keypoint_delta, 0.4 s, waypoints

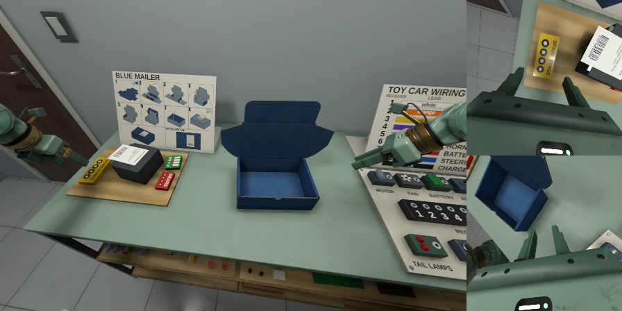R 356 361 326, -49 84 24, 67 19 72, 31. L -515 402 367, 3 96 29, 99 0 -10, 79. Base. Head 8 46. Camera 1319, 0 72 70, 100 0 0

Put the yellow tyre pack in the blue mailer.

R526507558457444543447430553 L500500500 B500500500
